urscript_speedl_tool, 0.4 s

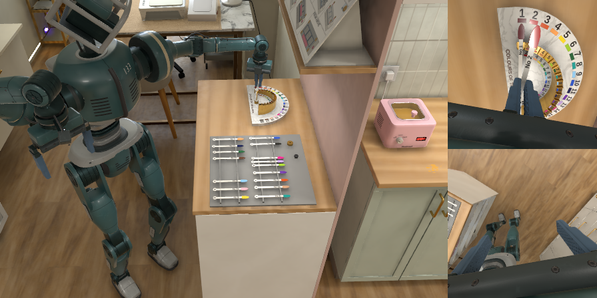R -381 685 707, 0 100 0, -68 0 -73, 110. L 155 1085 1633, -1 100 -1, 97 1 -24, 7. Base. Camera 1191, -1 68 73, 100 1 0

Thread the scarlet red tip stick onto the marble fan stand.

speedl(in_tool([0.000, 0.000, 0.000, 0.00, 0.00, 0.00]), a=5) # right
rq_move(0) # right
speedl(in_tool([0.013, 0.000, 0.004, -0.02, 0.00, -0.04]), a=5) # left
rq_move(255) # left
set_base([0.000, 0.000, 0.000])
